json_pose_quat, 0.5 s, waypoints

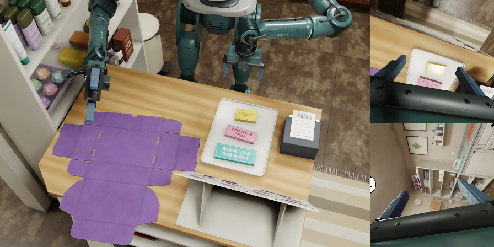R 761 -220 1186, 93 31 20, 28 -23 -93, 110. L 386 156 959, 0 0 -100, 0 100 0, 110. Base. Camera 1369 216 2051, -55 -16 -82, -22 97 -4
{"right": {"position": [0.761, -0.220, 1.186], "rotation": [0.551, -0.565, 0.285, -0.545], "gripper": 0.110}, "left": {"position": [0.386, 0.156, 0.959], "rotation": [0.000, 0.000, -1.000, 0.000], "gripper": 0.110}, "base": [0.000, 0.000, 0.000]}

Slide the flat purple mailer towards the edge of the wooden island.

{"right": {"position": [0.786, -0.272, 1.111], "rotation": [0.269, -0.783, 0.136, -0.545]}}
